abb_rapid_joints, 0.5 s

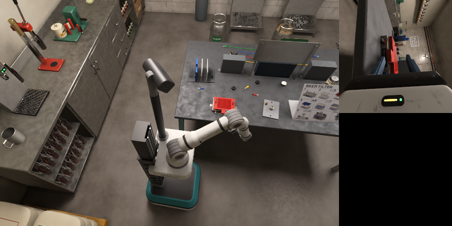R joints -27 57 102 78 90 -66, 389 411 61, -62 78 -7, 0 9 100, 59. Torso joints 507. Base. Camera 181 -501 1493, -14 51 -85, 98 17 -6
MoveAbsJ [-26.9,57.5,101.9,77.9,90.1,-66.3], vmax, fine, tool0;
g_MoveTo 58.8;
Set_torso [507.3];
Set_base [0.0,0.0,0.0];

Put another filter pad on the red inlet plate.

MoveAbsJ [-26.6,48.8,99.5,71.3,87.2,-48.2], vmax, fine, tool0;
g_MoveTo 43.8;
